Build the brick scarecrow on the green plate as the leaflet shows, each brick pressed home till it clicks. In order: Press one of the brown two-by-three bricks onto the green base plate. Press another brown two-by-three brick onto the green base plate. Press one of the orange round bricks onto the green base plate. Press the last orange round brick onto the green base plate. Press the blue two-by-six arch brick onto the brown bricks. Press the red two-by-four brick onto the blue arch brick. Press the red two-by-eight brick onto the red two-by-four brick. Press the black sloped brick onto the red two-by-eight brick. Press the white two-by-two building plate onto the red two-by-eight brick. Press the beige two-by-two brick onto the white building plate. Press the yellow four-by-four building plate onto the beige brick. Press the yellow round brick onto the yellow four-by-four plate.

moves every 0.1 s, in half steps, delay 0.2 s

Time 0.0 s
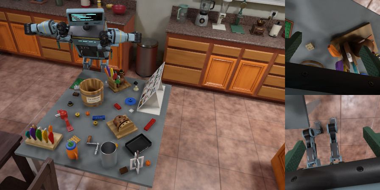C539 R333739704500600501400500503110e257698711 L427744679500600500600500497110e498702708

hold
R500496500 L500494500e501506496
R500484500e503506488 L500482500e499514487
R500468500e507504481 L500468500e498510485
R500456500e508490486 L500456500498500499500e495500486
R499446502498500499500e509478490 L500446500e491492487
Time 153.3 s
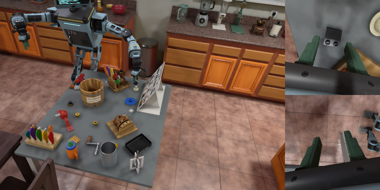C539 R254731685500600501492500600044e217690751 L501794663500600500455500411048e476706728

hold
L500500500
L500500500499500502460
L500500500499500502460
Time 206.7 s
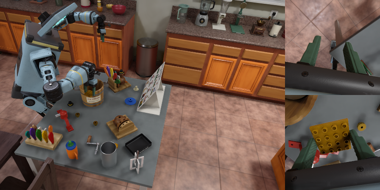C539 R416749560495599489590499456063e378700497 L413732745500600501541501409044e337680754

R495484606502492500500e590476568
R491490607502494502500e586472579
R487494606500494502500
R481500606500494500500
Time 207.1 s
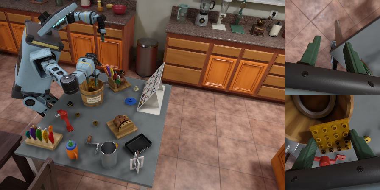C539 R415745583496599489592500461063e399696511 L413732745500600501541501409044e337680754

R473504606502494500500
R468508603502494500500
R459512598502494500500e547490604
R450518593500494500500e540490605
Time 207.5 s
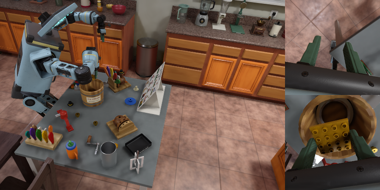C539 R410745606496599489594500465063e416692532 L413732745500600501541501409044e337680754

R441522587500494500500e532500606
R434526582502492502500e522506608
R429532571502492502500e513510605
R424534565500494500500
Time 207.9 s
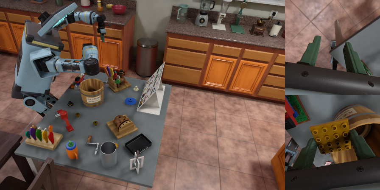C539 R398749626497599488595500469063e425691556 L413732745500600501541501409044e337680754

R419538562500494500500
R422542557502494502500
R431550550502494502500
R446554539500496502500
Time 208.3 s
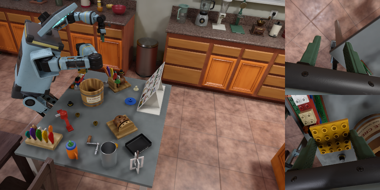C539 R381757640497599488597500474063e427694580 L413732745500600501541501409044e337680754

R469548521500496500500
R489540506
R500524500
hold
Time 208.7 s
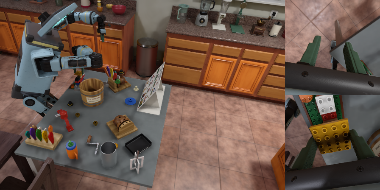C539 R372768647497599488597500478063e424701596 L413732745500600501541501409044e337680754

hold
hold
R500504500
R500510502502502502500
R501510504e500500498
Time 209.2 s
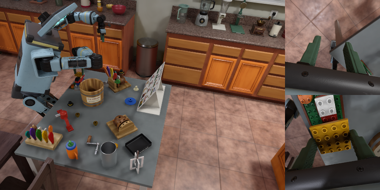C539 R372770647497599488597500478063e424703596 L413732745500600501541501409044e337680754

R503508504
R502508502
R500510498
hold
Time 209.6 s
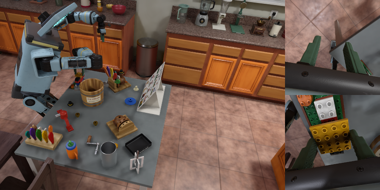C539 R372772647496599489597501477063e424704596 L413732745500600501541501409044e337680754

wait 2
R500508498
R500512498
R500516498
R500520498
hold
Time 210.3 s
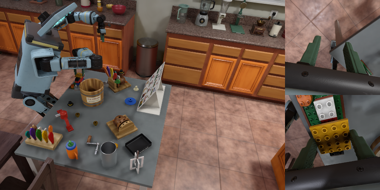C539 R372773647496599489597501477063e424704596 L413732745500600501541501409044e337680754

hold
R500512498
R500506498
R500502498
R500498498
R500496500
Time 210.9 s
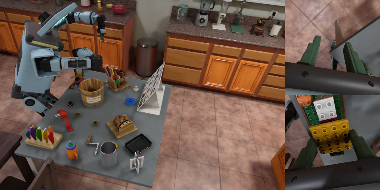C539 R372773647496599489597501477063e424705596 L413732745500600501541501409044e337680754

R500496500
hold
hold
R500498500
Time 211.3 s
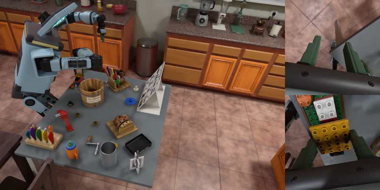C539 R372772647496599489597501477063e424705596 L413732745500600501541501409044e337680754

R500496500
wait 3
R500502500
R500504500500500500513
R500504500
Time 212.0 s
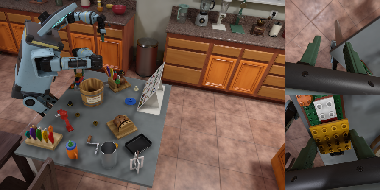C539 R372772647496599489597501477063e424704595 L413732745500600501541501409044e337680754

hold
hold
hold
hold
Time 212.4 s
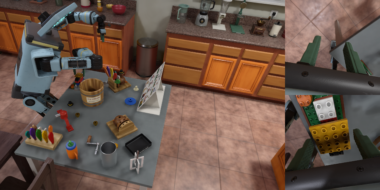C539 R372773647496599489597501477076e424705595 L413732745500600501541501409044e337680754

R500480500
R501460496500500500472
R514444475500494498500
R527440453500488498500
R539446431500484498500
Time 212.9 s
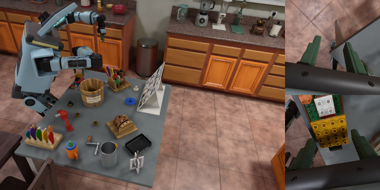C539 R373767646496599489597501477061e424702595 L413732745500600501541501409044e337680754

R548458419498484498500
R550464413498484498500e504470386
R550468413498486498500e496474377
R550470411498486498500e484484377
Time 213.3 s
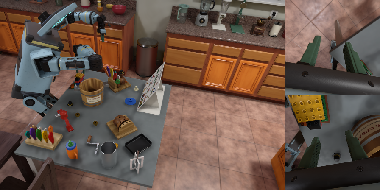C539 R382756631499599489599499489048e427695578 L413732745500600501541501409044e337680754

R550470411498484498500e473486373
R550472411498484498500
R552470410498486498500
R552472410496486499500
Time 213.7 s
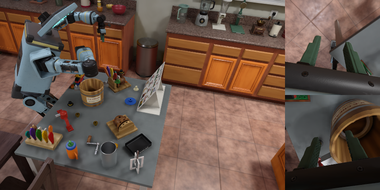C539 R393749611502599489600498500048e424690550 L413732745500600501541501409044e337680754

R552472410496486499500
R550472411498486498500
R550474409498486498500
R550478409497484496500
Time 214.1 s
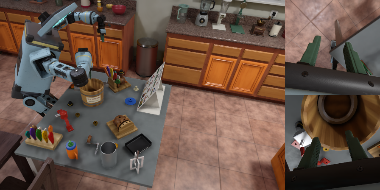C539 R404743592504599488599498511048e411691525 L413732745500600501541501409044e337680754

R552480408495484497500
R554482408496486499500
R554486408496486499500
R552490408498484498500
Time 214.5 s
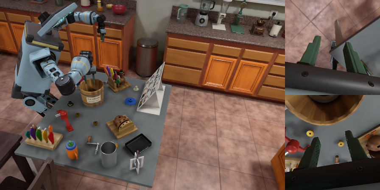C539 R415738572507599487597497523048e394696507 L413732745500600501541501409044e337680754

R552492408498484498500
R554494408496486499500e453516475
R554498408496486499500e463516482
R554500408496484499500e469514487
